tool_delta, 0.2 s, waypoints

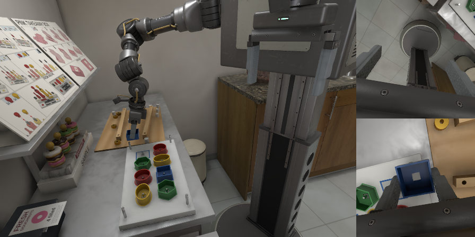R -234 406 728, -29 96 -5, -15 0 99, 51. L 184 110 350, 0 100 0, -61 0 79, 110. Base. Camera 506, -4 44 90, 100 8 0

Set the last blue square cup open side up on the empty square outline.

R464432509500500499497 L500499500 B500500500
